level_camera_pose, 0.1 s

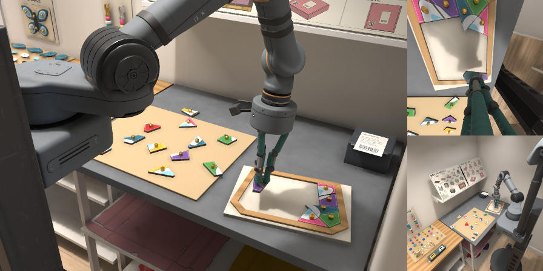R 151 577 792, -8 99 -7, 36 -4 -93, 11. Base. Camera 666, 1 50 86, 100 -1 0
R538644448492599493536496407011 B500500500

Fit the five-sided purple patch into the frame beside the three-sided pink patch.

R551646442493599492529495404000
